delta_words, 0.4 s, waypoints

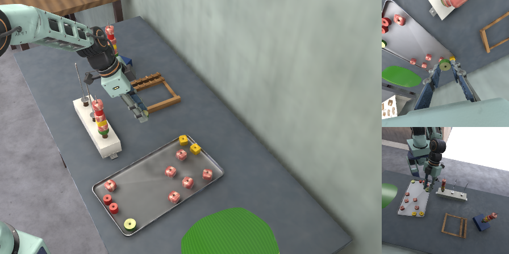R -146 839 847, 38 92 4, -14 1 99, 33. Base. Camera 1042, 0 73 68, 100 -1 0

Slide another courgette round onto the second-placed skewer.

R left 98 up 81 away 67 ccw 14 close 4 B500500500
